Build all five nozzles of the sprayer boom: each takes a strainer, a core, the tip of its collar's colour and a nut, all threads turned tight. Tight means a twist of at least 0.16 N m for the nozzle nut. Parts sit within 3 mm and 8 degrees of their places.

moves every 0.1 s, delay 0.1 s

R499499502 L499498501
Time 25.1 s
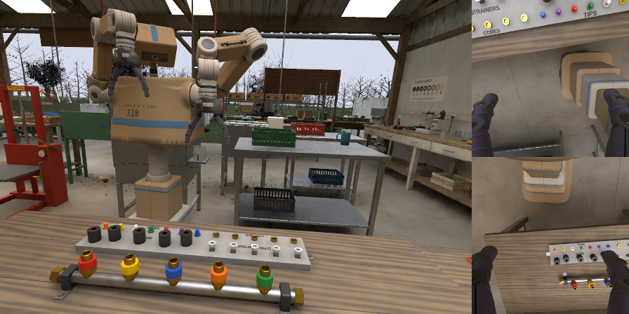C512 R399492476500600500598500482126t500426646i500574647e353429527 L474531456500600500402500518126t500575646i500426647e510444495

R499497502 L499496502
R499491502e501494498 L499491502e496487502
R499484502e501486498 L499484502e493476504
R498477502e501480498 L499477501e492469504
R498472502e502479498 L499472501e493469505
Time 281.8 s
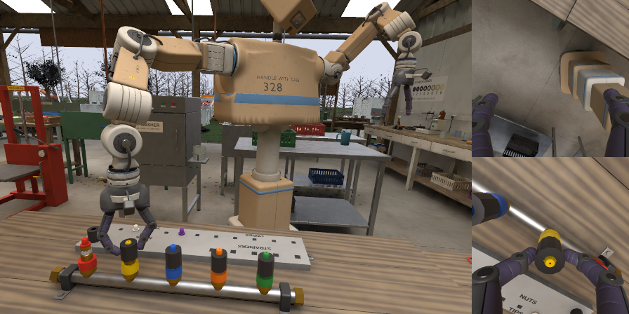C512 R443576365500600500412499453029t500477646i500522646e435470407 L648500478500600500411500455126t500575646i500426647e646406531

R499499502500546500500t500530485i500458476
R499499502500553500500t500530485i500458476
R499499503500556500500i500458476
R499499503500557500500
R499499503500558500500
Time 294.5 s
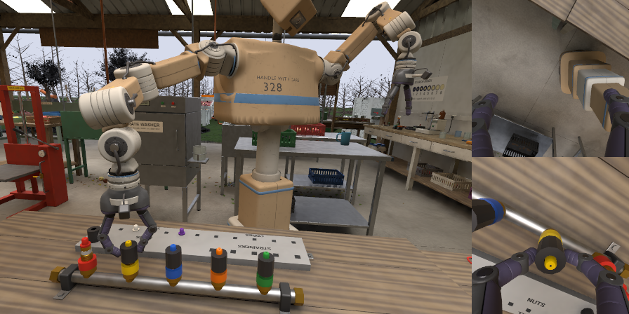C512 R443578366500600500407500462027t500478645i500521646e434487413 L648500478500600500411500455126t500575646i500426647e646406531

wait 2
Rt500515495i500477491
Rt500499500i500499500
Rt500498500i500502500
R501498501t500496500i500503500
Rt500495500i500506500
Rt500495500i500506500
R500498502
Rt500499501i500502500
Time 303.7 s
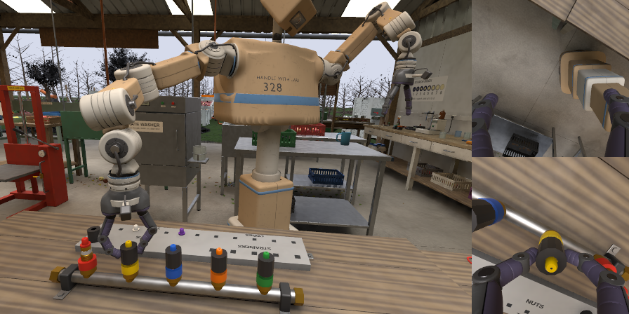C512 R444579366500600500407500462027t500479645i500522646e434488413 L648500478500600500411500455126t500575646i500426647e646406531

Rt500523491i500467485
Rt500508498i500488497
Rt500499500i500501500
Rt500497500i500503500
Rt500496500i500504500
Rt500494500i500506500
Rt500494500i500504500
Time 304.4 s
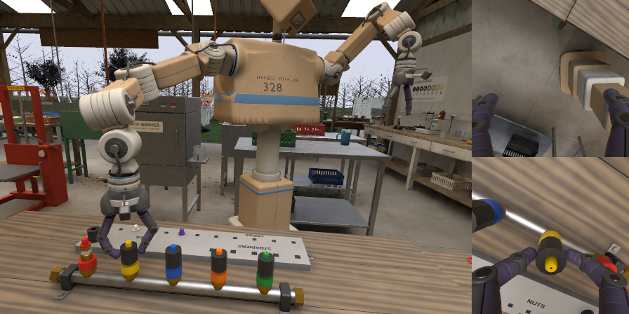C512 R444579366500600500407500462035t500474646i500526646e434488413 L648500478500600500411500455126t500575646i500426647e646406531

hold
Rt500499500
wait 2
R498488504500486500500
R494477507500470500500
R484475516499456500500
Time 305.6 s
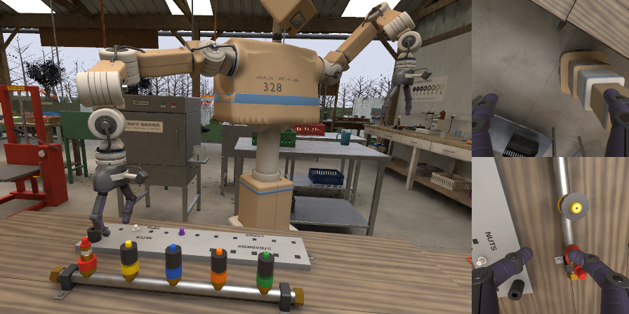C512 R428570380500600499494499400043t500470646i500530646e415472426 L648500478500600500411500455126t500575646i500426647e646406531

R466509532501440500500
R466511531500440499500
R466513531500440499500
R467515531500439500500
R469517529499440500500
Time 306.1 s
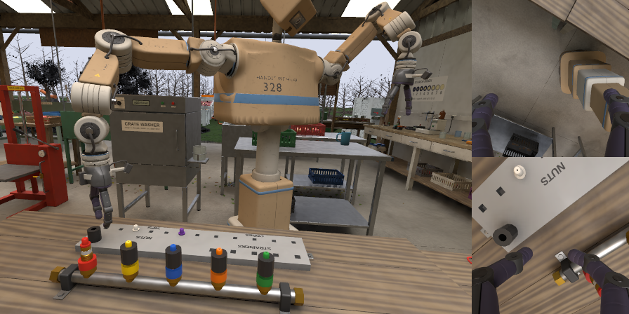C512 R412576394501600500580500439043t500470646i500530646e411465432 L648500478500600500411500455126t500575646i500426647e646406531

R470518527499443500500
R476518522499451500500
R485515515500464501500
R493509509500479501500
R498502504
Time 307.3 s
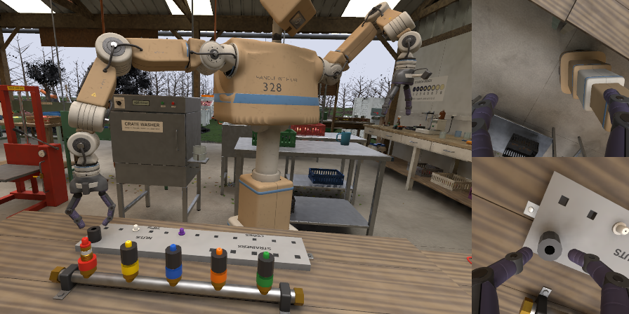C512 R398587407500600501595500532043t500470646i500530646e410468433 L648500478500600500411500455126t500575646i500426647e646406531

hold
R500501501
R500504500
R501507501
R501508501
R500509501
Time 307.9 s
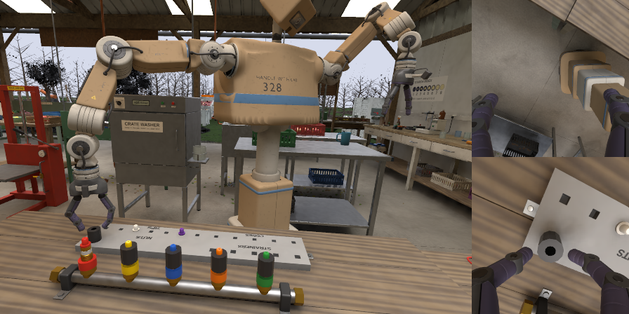C512 R398589406500600501595500532043t500470646i500530646e411471433 L648500478500600500411500455126t500575646i500426647e646406531

R500508501
R500506502
R500504502t500504500i500496500
hold
R501499501t500504500i500496500
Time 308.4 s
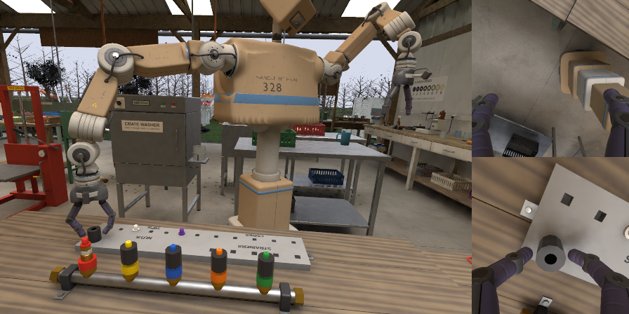C512 R398593406500600501595500532039t500472646i500528646e411475433 L648500478500600500411500455126t500575646i500426647e646406531

Rt500504500i500496500
Rt500504500i500496500
Rt500504500i500496500
Rt500501500i500498500
Rt500504499i500493498
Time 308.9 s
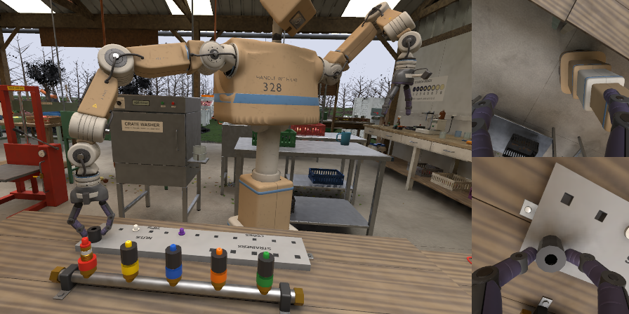C512 R398593406500600501595500532031t500476646i500524647e411475433 L648500478500600500411500455126t500575646i500426647e646406531

Rt500507497i500488496
Rt500508497i500487496
R500498501500499500500t500509498
R501492500500493500500t500508498
R503485497499483500500i500487497
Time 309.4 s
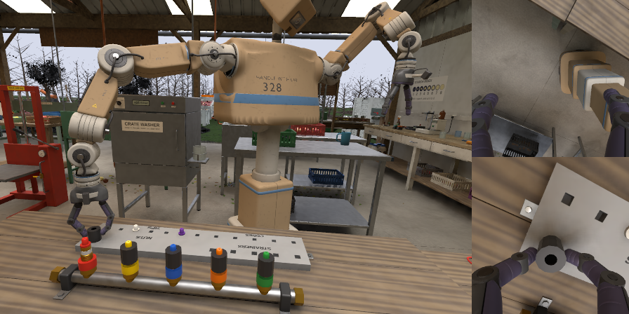C512 R398593406500600501594500534029t500477646i500523646e411475433 L648500478500600500411500455126t500575646i500426647e646406531

R507477490499467500500
R510473483500452500500
R513472479501444500500
R514472476500441500500
R515474475500441499500
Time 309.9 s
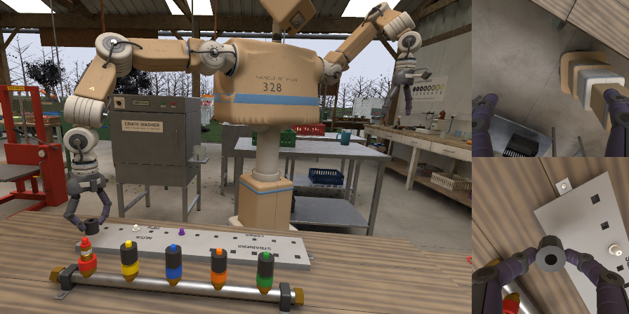C512 R402581398500600500546500589029t500477646i500523646e411468432 L648500478500600500411500455126t500575646i500426647e646406530

R515475474500440500500
R516476474500440500500
R516477473500440500500
R516478472500441500500
R517479471500440500500e515512481
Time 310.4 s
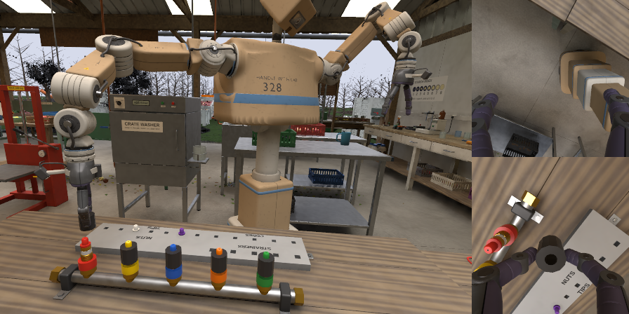C512 R410569383500600500444500583029t500477646i500523647e413469429 L648500478500600500411500455126t500575646i500426647e646406531

R517482472500441500500
R517484471500442500500
R512491481500459500500e519503480
R508497489500476500500e514495487
R505501494499485501500e508489490
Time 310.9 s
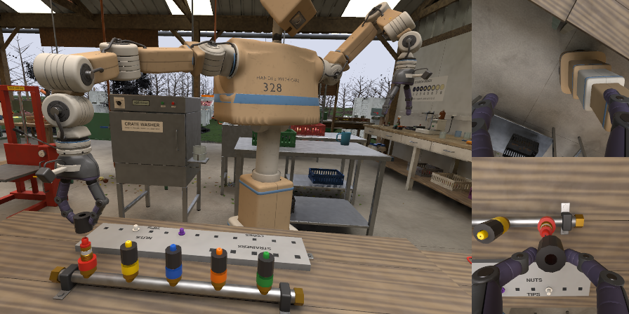C512 R417563370500600501400500508029t500477646i500523647e421473419 L648500478500600500411500455126t500575646i500426647e646406531

R504501496499487501500e507488490
R503501497500487500500e510487491
R502500497500489500500
R500499499500493500500
R500499502
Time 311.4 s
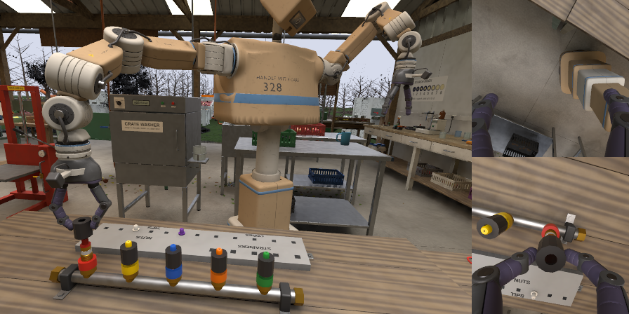C512 R419564367500600500401500485029t500477646i500523647e426467414 L648500478500600500411500455126t500575646i500426647e646406531

hold
hold
hold
hold
R500498503
hold
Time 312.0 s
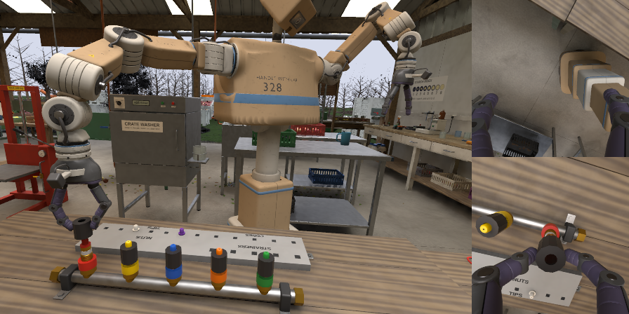C512 R419564367500600500401500485029t500477646i500523647e425467414 L648500478500600500411500455126t500575646i500426647e646406531

hold
hold
R501501502
R501503503
R501506503
R500508502
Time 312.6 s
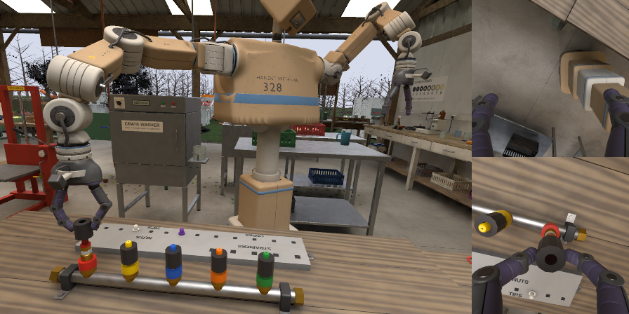C512 R419566367500600500401500485029t500477646i500523647e425467414 L648500478500600500411500455126t500575646i500426647e646406531

R500510502
R501510502
R501509502
R500509501
R500509501
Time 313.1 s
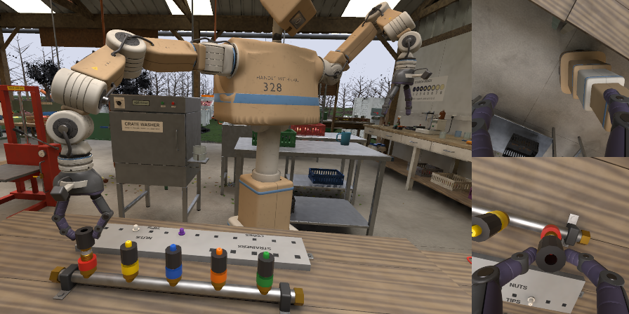C512 R418572368500600500401500485029t500477646i500523647e428471413 L648500478500600500411500455126t500575646i500426647e646406531

R501509502
R501507502
R500504501
R500501501
hold
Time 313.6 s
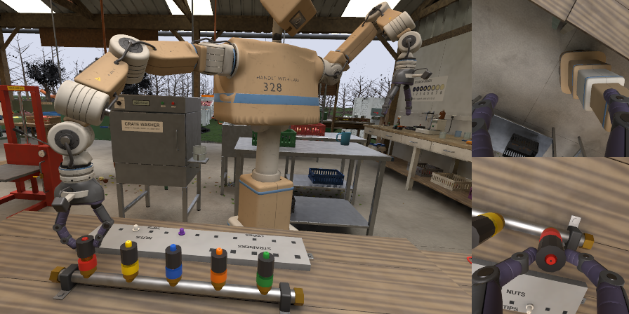C512 R418576367500600500401500485029t500477646i500523646e429473412 L648500478500600500411500455126t500575646i500426647e646406531

hold
hold
R501499502500516500500t500516495i500477491
R501499502500532500500t500526489i500464482
R501499502500545500500t500529486i500458476
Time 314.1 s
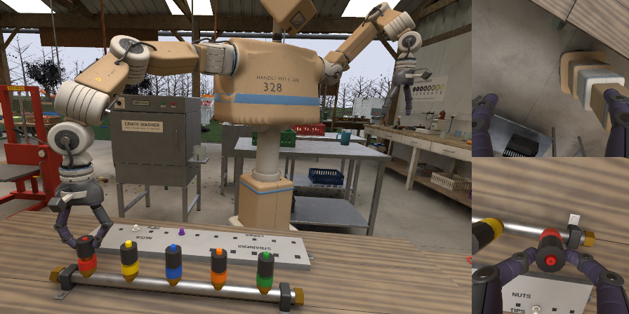C512 R419576367500600500400500500028t500478646i500522646e429474412 L648500478500600500411500455126t500575646i500426647e646406531

R500499502500553500500t500530485i500457475
R500499502500558500500i500457476
R500499502500558501500
R500499503500558501500
R500499503500557500500
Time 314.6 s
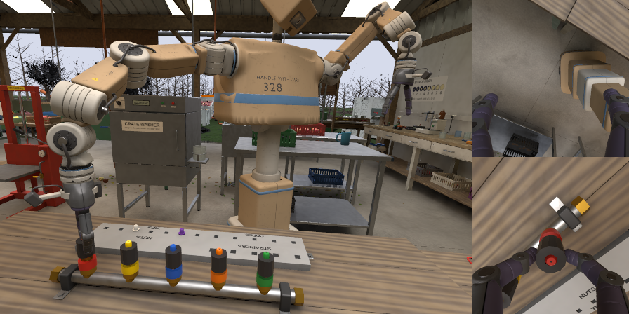C512 R419576367500600500452500588027t500478645i500522646e429477413 L648500478500600500411500455126t500575646i500426647e646406531

R500499503500558500500
R500499503500557500500
R501499503500557500500
R501499503500557500500
R500499503501558500500
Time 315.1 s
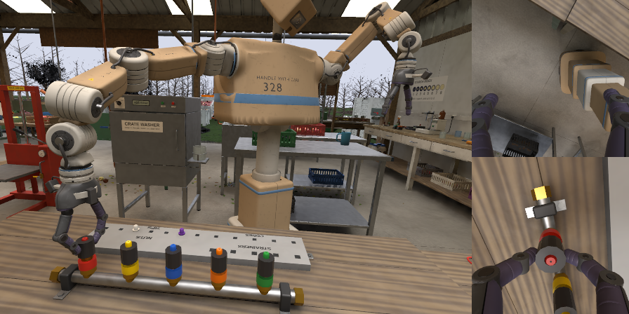C512 R419576367500600500551500586027t500478645i500522646e429479413 L648500478500600500411500455126t500575646i500426647e646406531

R501499503501558500500
R501499503500559500500
R501499503500558500500
R501499503500559500500
R501499503500558500500
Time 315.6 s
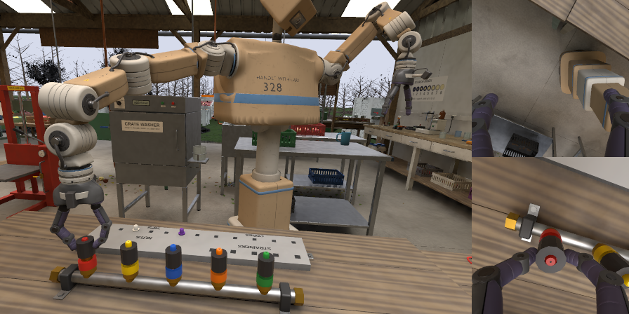C512 R418577367500600500600500510027t500478645i500522646e431482413 L648500478500600500411500455126t500575646i500426647e646406531

R501499503500558500500
R501499503500558500500
R501499503500557500500
R501499503500558500500
R501499503499557500500
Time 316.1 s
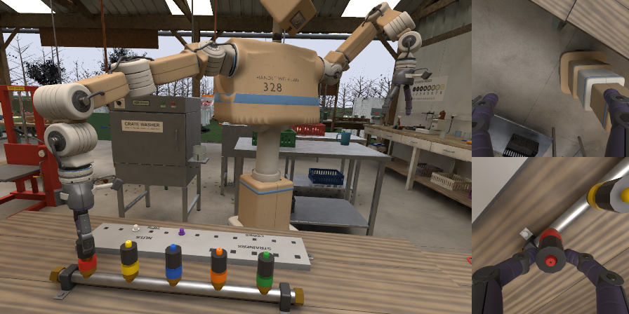C512 R418577367500600500558500418027t500479645i500522646e432484413 L648500478500600500411500455126t500575646i500426647e646406531

R501499503499557500500
R501499502500558500500
R501499502500559499500
R501499502500557500500
R501499502500557500500
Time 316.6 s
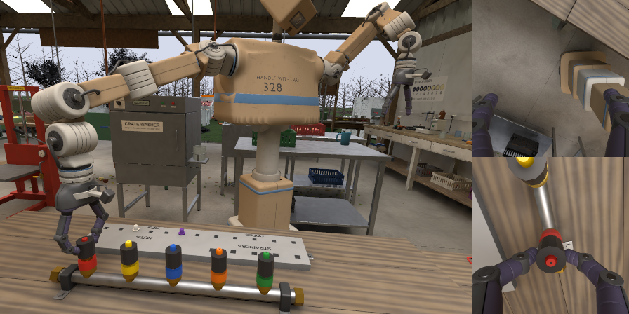C512 R418577367500600500459500409027t500479645i500522646e432486414 L648500478500600500411500455126t500575646i500426647e646406531

R501499502500558500500
R501499502499557500500
R501499502499551500500
R500499502500541500500
R500499502500523500500
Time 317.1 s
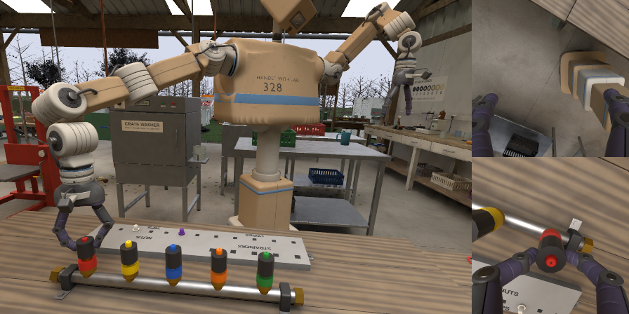C512 R419577367500600500402500482027t500479645i500522646e431488415 L648500478500600500411500455126t500575646i500426647e646406531

R500499502500509501500
hold
R500499502500500500500
hold
hold
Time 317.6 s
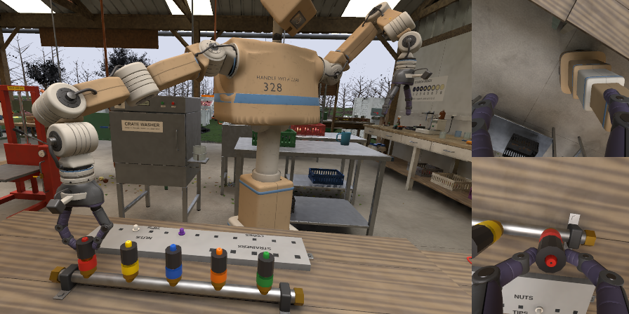C512 R419577367500600500400500497027t500479645i500522646e432488415 L648500478500600500411500455126t500575646i500426647e646406531

Rt500523490i500466484
Rt500508497i500487496
Rt500499500i500501500
Rt500497500i500503500
Rt500496500i500505500
Rt500494500i500506500
Rt500494500
Rt500497500
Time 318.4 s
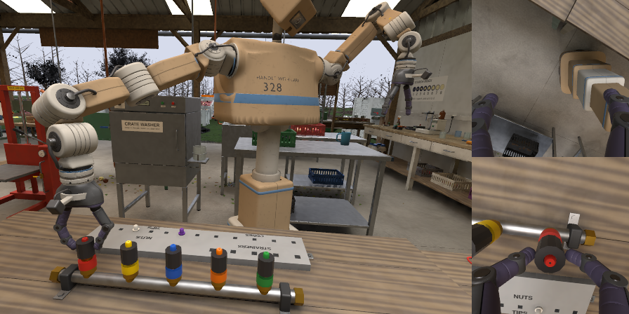C512 R418577367500600500400500496038t500473645i500527646e432488415 L648500478500600500411500455126t500575646i500426647e646406531

R501498502500497500500
R501498502500484500500
R501498501499469500500
R501497501499456500500
R500498502500448500500
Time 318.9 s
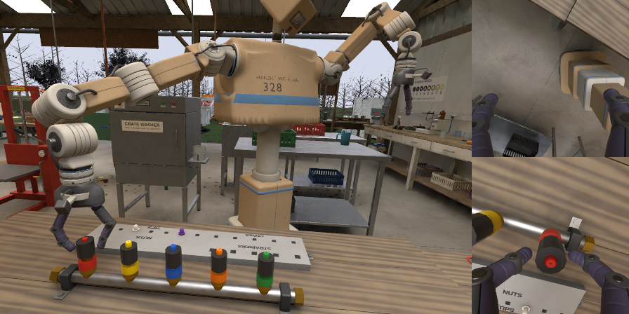C512 R418577367500600500404500474044t500469645i500530646e432488415 L648500478500600500411500455126t500575646i500426647e646406531

R500498502500443500500t500500501
R501498502500443500500
R501497502500443500500
R501498502500442500500
R501498502500442500500
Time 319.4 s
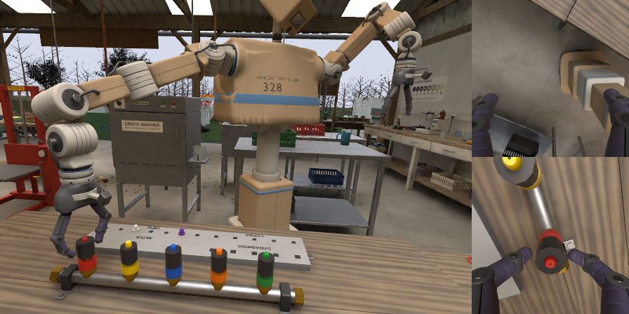C512 R418577367500600500469500405044t500469646i500530646e432487414 L648500478500600500411500455126t500575646i500426647e646406531

R501498502500442500500
R500498503500442500500
R500498502500442500500
R501498502500442500500
R502497502500442500500
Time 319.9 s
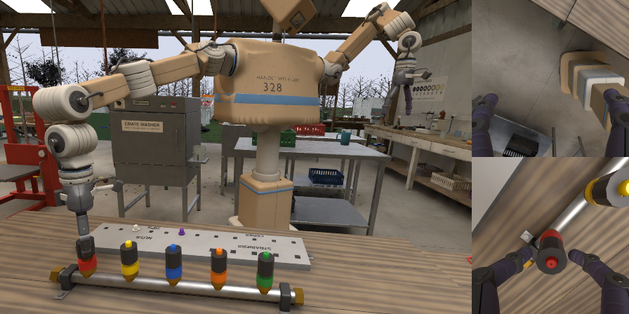C512 R418577367500600500567500426044t500469646i500530646e432485413 L648500478500600500411500455126t500575646i500426647e646406531

R501498503500442500500
R501498502500442500500
R500498502500442500500
R500497502500442500500
R501498502500442500500
